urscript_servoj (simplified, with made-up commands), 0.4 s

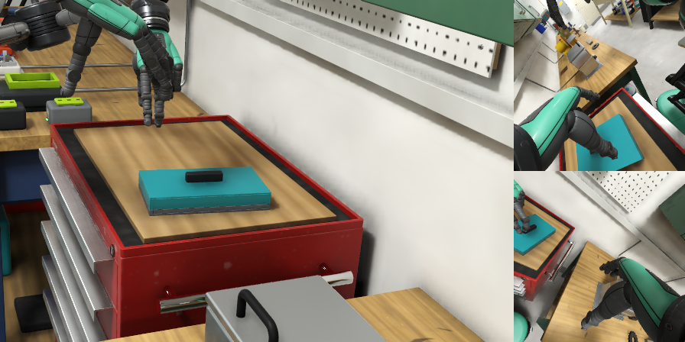R joints 129 78 -69 127 101 -105 51, 328 -261 317, 0 0 -100, 100 0 0, 96, tips 15 -12 123, 21 106 124, 4 106 125, -13 107 122, -28 104 102. L joints 99 47 -71 105 116 -76 -29, 420 55 193, 1 -1 -100, -1 100 -1, 96, tips 15 13 123, 24 -105 125, 7 -106 125, -10 -40 66, -22 -39 60. Torso joints 285. Base. Camera 223 -1207 570, 29 89 -35, 96 -28 8
right: servoj([2.2598, 1.3570, -1.2048, 2.2157, 1.7657, -1.8353, 0.8828])
right: rq_move(0)
right: set_thumb([0.015, -0.012, 0.123])
right: set_index([0.021, 0.106, 0.124])
right: set_middle([0.004, 0.106, 0.125])
right: set_ring([-0.013, 0.107, 0.122])
right: set_little([-0.028, 0.104, 0.102])
left: servoj([1.7254, 0.8123, -1.2473, 1.8252, 2.0296, -1.3346, -0.5002])
left: rq_move(0)
left: set_thumb([0.015, 0.013, 0.123])
left: set_index([0.024, -0.105, 0.125])
left: set_middle([0.007, -0.106, 0.125])
left: set_ring([-0.010, -0.040, 0.066])
left: set_little([-0.022, -0.039, 0.060])
set_torso([0.285])
set_base([0.000, 0.000, 0.0000])

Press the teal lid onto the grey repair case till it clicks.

halt
